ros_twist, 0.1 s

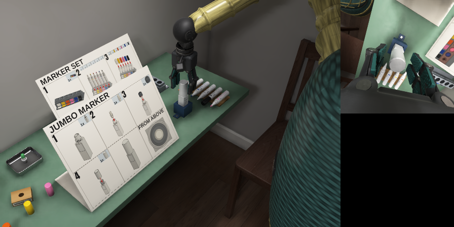R 564 -457 137, 0 0 -100, 98 -21 0, 60. Camera 250 576 933, 25 -71 -66, -94 -34 0

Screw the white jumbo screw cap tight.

twist: {linear: {x: -0.002, y: 0.001, z: 0.022}, angular: {x: 0.00, y: 0.00, z: 0.00}}
gripper: {position: 0.060}
